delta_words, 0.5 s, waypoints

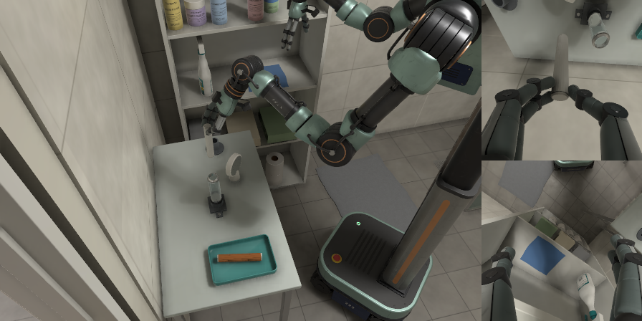R 187 737 1292, 0 100 0, -60 0 -80, 126, tips 0 -75 146, 12 74 147, -12 74 147. L -129 771 831, -54 84 -7, 19 4 -98, 16, tips 0 16 145, 12 -17 146, -12 -17 146. Base. Camera 1069, -3 74 67, 100 4 0

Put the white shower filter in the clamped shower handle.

R right 0 tipaway 0 L right 7 up 9 near 81 tipnear 1 ccw 22 tipright 1 close 15t500487495i500510497m500511496 B500500500
